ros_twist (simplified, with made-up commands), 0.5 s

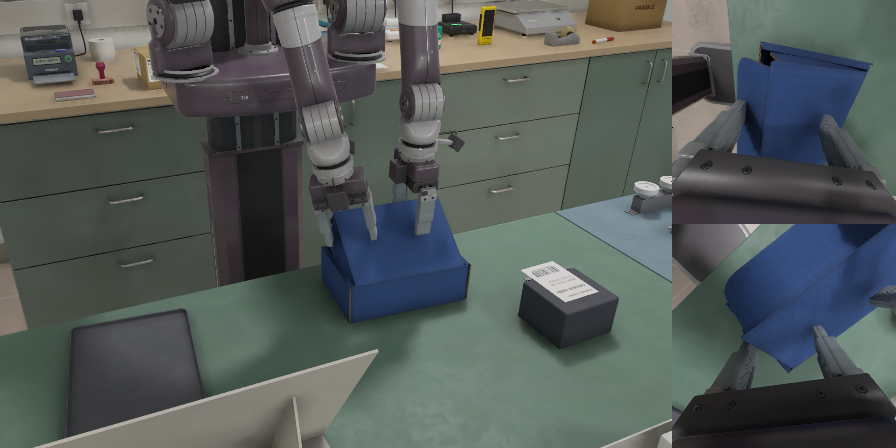R 427 10 137, 2 24 -97, 47 85 22, 71. L 412 143 145, -7 1 -100, 99 -8 -7, 92. Base. Camera 1343 -424 689, -81 36 -46, 40 92 1

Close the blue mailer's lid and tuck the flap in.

right_twist: {linear: {x: 0.000, y: 0.000, z: 0.000}, angular: {x: 0.00, y: 0.00, z: 0.00}}
right_gripper: {position: 0.071}
left_twist: {linear: {x: 0.011, y: -0.001, z: -0.014}, angular: {x: 0.00, y: 0.00, z: 0.00}}
left_gripper: {position: 0.092}
cmd_vel: {linear: {x: 0.000, y: 0.000}, angular: {z: 0.000}}
